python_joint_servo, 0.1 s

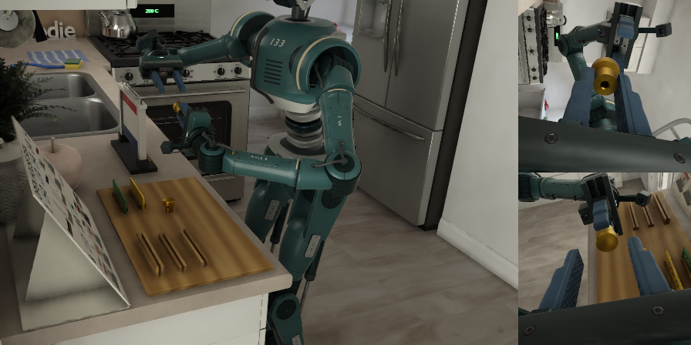R joints 62 39 -55 113 -72 50 -33, 414 29 274, -1 94 -34, 100 2 1, 46. L joints 27 53 -37 105 -19 55 -9, 410 111 232, 0 -97 23, -9 23 97, 21. Torso joints 477. Base. Camera 880 1464 696, -42 -81 -40, -90 44 6
right.servo_j([1.086, 0.674, -0.965, 1.969, -1.257, 0.868, -0.572])
right.gripper.move(0.046)
left.servo_j([0.465, 0.923, -0.652, 1.839, -0.334, 0.966, -0.163])
left.gripper.move(0.021)
torso.move(0.477)
base.move(0.000, 0.000, 0.000)

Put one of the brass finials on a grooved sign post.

left.servo_j([0.431, 0.876, -0.630, 1.837, -0.264, 0.963, -0.163])
left.gripper.move(0.000)
